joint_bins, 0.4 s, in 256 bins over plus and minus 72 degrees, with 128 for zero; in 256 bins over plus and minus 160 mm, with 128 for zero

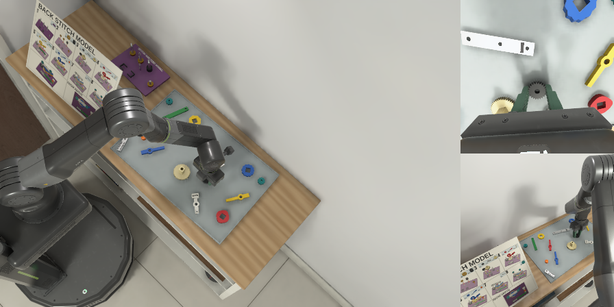R joints 29 59 75 0 47 -26, 525 -336 878, 0 0 -100, -5 -100 0, 34. Torso joints 539. Base. Camera 96 -619 2376, 35 18 -92, 67 -73 11

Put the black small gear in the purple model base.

119 119 132 128 133 137 55 128 128 128 128
